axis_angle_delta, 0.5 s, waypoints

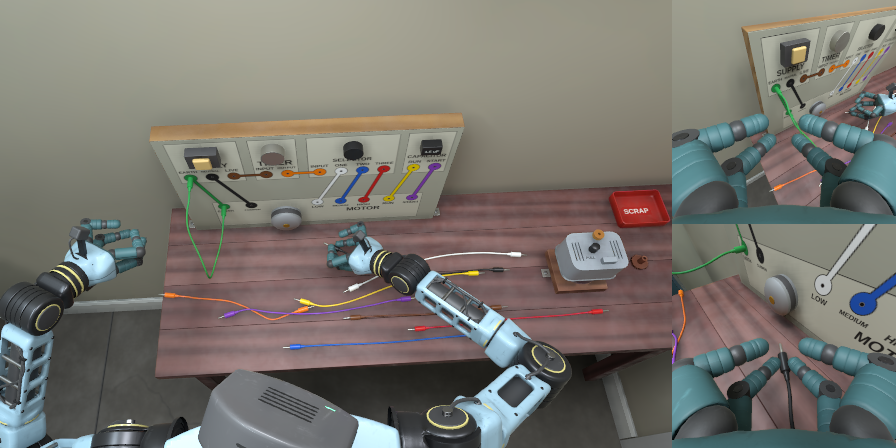R 543 -92 892, 57 69 -45, 77 -64 0, 25, tips 19 -21 109, 19 21 110, -19 12 132, -19 -11 133. L 470 290 1139, 79 -45 -42, -49 -87 0, 25, tips 19 20 109, 19 -21 109, -19 -17 131, -19 17 131. Base. Camera 25 -70 1996, 46 -2 -89, -5 -100 0

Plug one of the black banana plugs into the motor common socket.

right position: 2.5 9.6 3.7; rotation: 0.00 0.00 -1.00 37.8; gripper: 2.5; thumb: 0.0 0.0 0.0; index: 0.0 0.0 0.0; middle: 0.0 -1.3 -0.5; ring: 0.0 1.4 -0.6
left position: 0.0 0.1 0.0; gripper: 2.5; thumb: 0.0 -0.1 -0.1; index: 0.0 0.0 0.0; ring: 0.0 0.1 0.0
base: 0.0 0.0 0.0
